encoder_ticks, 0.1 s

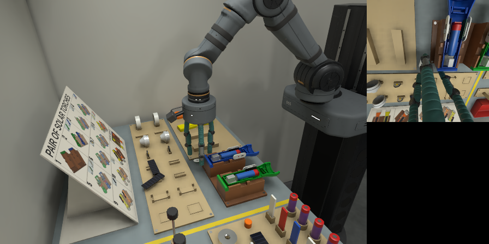R joints -39 50 33 107 -12 46 113, 539 33 848, 0 0 -100, -70 72 0, 62. Torso joints 703. Base. Camera 768 640 1324, -25 -84 -48, -95 31 -6
1603,2614,2429,3267,1915,2569,3336,62,703,0,0,2048

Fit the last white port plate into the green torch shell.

1602,2616,2431,3270,1916,2562,3336,62,703,0,0,2048
